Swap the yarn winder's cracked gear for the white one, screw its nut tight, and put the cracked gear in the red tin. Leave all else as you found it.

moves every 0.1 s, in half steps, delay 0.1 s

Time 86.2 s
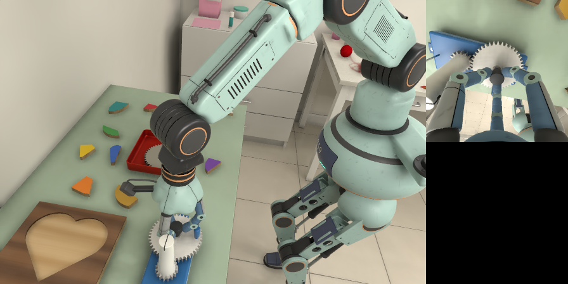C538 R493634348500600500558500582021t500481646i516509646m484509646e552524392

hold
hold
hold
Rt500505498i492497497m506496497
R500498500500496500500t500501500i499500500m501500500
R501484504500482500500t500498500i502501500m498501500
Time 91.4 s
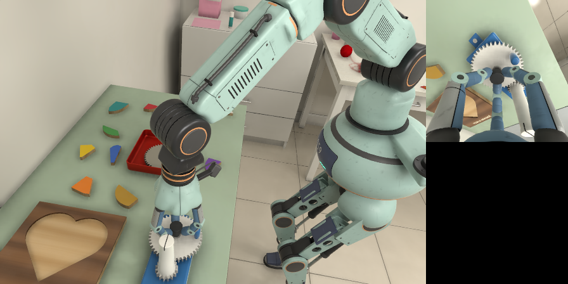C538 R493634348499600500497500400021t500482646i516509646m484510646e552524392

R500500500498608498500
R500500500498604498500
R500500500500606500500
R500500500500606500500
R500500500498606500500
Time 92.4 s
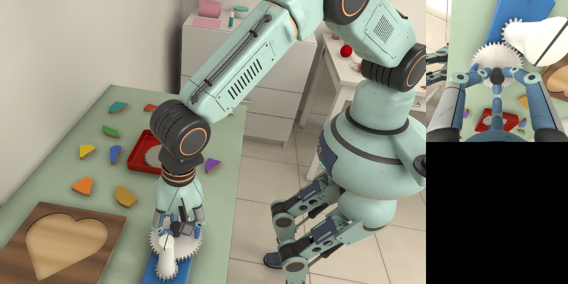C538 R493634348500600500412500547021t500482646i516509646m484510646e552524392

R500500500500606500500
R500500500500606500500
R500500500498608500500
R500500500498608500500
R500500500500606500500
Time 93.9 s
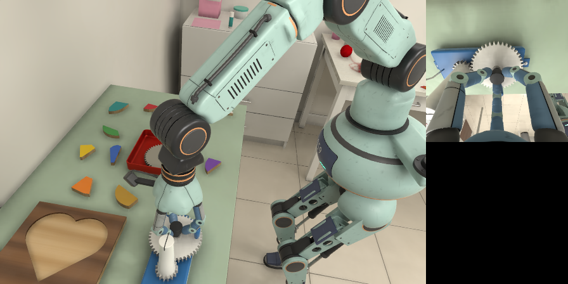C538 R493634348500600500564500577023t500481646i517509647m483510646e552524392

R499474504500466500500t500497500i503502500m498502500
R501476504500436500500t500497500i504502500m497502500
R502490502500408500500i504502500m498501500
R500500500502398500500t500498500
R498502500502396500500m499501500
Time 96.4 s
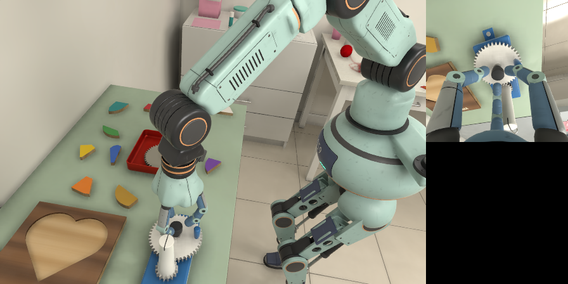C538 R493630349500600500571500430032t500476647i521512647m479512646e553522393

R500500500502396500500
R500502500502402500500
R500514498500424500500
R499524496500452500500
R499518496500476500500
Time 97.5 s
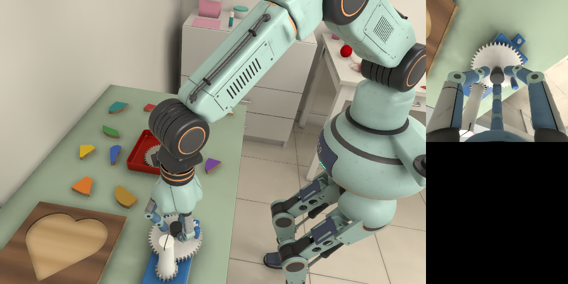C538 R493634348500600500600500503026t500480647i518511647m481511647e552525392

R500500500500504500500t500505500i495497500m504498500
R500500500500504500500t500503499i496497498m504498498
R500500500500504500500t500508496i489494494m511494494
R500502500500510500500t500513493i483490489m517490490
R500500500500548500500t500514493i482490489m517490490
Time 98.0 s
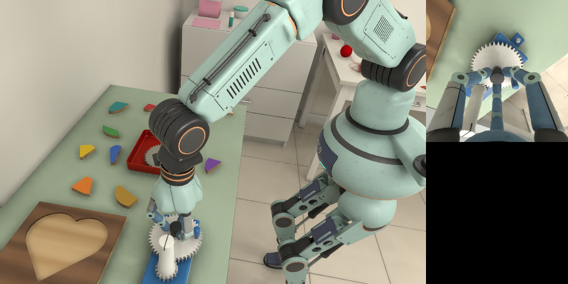C538 R493634348500600500600500497021t500482646i516509647m483510646e552525392

R500500500500588500500i482491490
R500500500498604500500
R500498500498608500500m516489491
R500500500500610500500
R500500500500610500500
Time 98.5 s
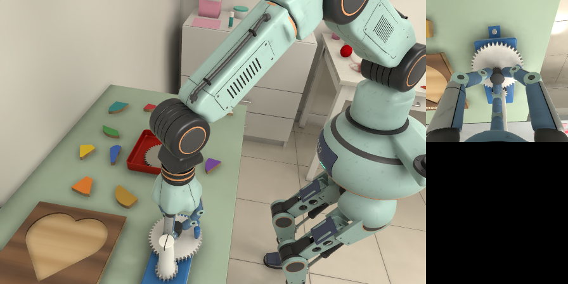C538 R493634348500600500557500418021t500482646i516509646m484510646e552525392

R500500500498610500500
R498500500498608500500
R498500500500610498500
R498500500500610498500
R498500500498608500500
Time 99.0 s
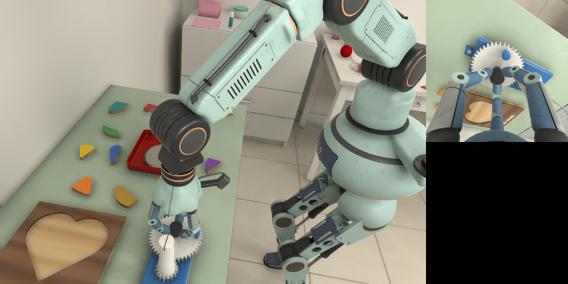C538 R493634348500600500457501410021t500482646i516508646m484510646e552525392

R498500500498608500500i481492490
R498500500500608500500
R498500500500610500500
R498500500498610500500
R498500502498608500500
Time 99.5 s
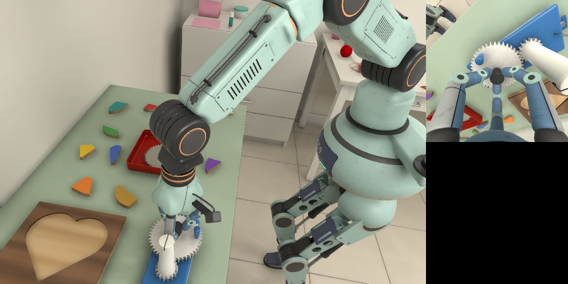C538 R493634348500600500400500491021t500482646i516509646m484509646e552525392

R498500502500608500500
R498500502500608500500
R498500500500610500500i480495490m514488492
R498500500500610500500i478497490m512486492
R498500500498610500500
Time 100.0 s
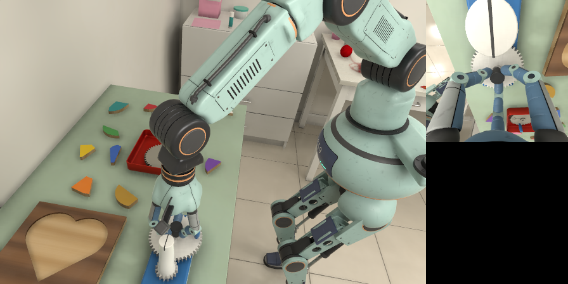C538 R493634348500600500440500580021t500482646i518504646m487514646e552525392

R498500502498604500500i477501490m509481491
R500500502500564500500i478506491m508477491
R502498502502524500500i479509493m506474491
R504498502
R504498502500502500500
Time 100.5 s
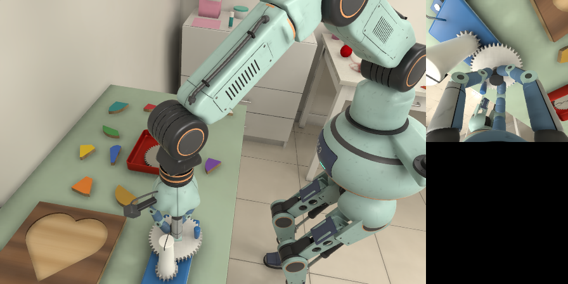C538 R492635348500600500485500599019t500482646i515500645m489517645e552525392

Rt501510495i486504495m507482493
R504500502500502500500t500504498i495501498m502495498
R504500502500504500500t500499500i501500500m499500500
R504498502t500497500i502502500m496501500
R504490501t500495500i503504500m494502500
R504470502500498500500t500483500i516513501m482506501
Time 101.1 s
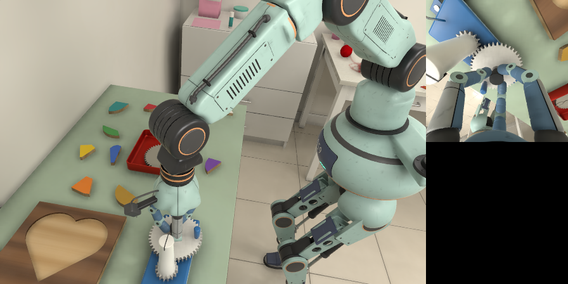C538 R493634348500600500487500599024t500480646i519500645m489518645e552525392

R503450508500494500500t500478500i523522500m477505501
R503434523500484500500t500483500i517518500m481503501
R505426537500476500500i507510500m489500500
R506424545500470500500t500498500
R508428549502466500500
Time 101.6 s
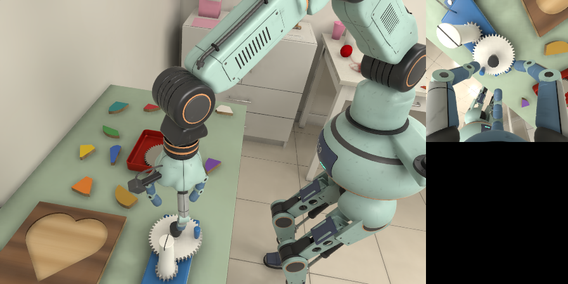C538 R494618354499600499473500596070t500457646i538521646m464522646e558512399

R507440543502468498500
R506450535500474498500i499500500
R504474519500486500500
R501490506
hold
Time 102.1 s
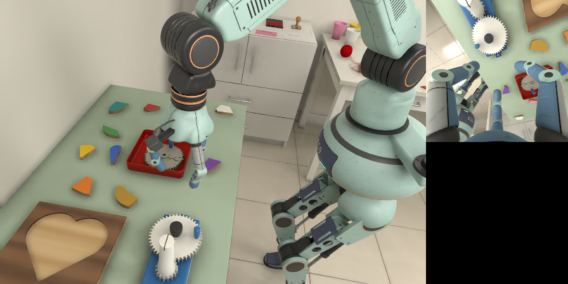C538 R495605363499600499453500588070t500457647i538522646m463522646e562504405

hold
hold
hold
hold
hold
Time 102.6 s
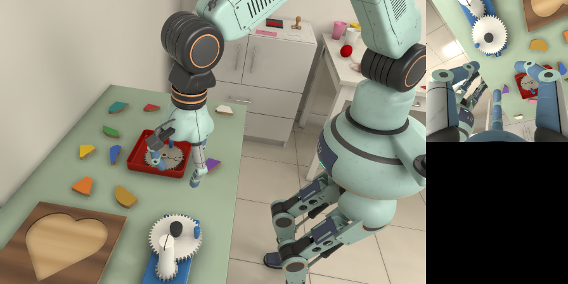C538 R495605363500600500453500588070t500457647i537522646m463522646e562505405

hold
hold
hold
hold
hold
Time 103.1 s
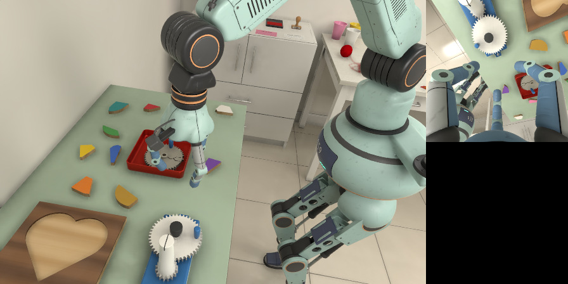C538 R495605363500600500453500588070t500457647i537522646m463522646e562505405

done
